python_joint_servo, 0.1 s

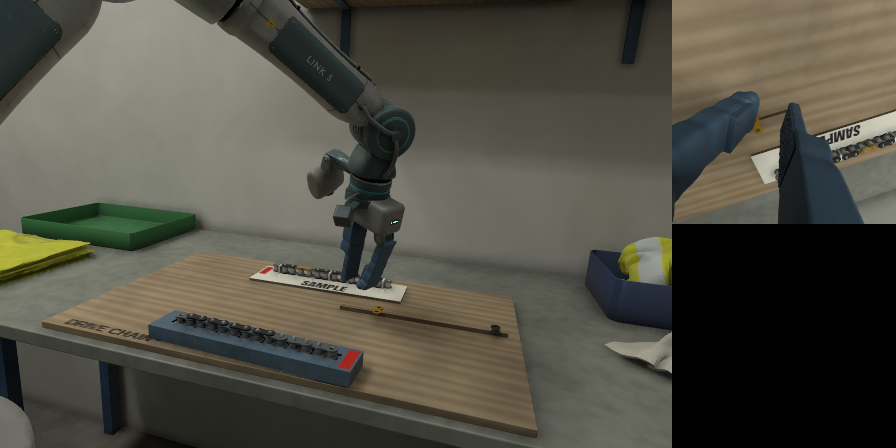R joints 50 33 90 18 57 -20, 466 -419 101, 22 14 -97, 60 76 24, 24. Torso joints 64. Base. Camera -247 -481 345, 97 13 -22, 14 -99 5
arm.servo_j([0.870, 0.570, 1.566, 0.309, 0.989, -0.357])
arm.gripper.move(0.024)
torso.move(0.064)
base.move(0.000, 0.000, 0.000)

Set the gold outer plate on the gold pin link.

arm.servo_j([0.855, 0.672, 1.399, 0.276, 1.113, -0.464])
